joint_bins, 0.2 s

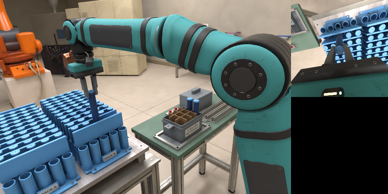R joints 14 9 78 0 93 9, 725 -170 280, 0 0 -100, 39 92 0, 26. Camera 211 358 536, 43 -82 -38, -90 -44 -8

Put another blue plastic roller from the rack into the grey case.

130 130 111 128 143 127 0
